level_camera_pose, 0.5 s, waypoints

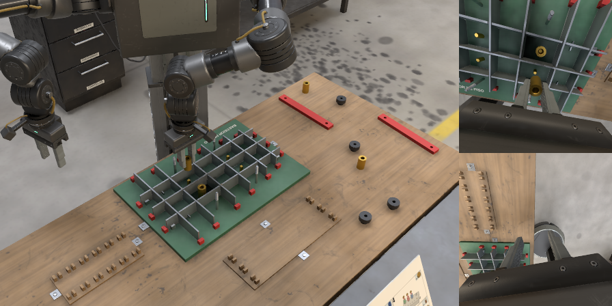R -451 920 979, 0 100 0, -84 0 55, 50. L -114 1008 1063, 0 100 0, -74 0 -67, 23. Base. Camera 1124, 0 68 74, 100 -1 0
R387730495500600500416500555050 L472752516500600500426500433023 B500500500

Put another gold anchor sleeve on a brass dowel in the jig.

L472753516500600500426500433000
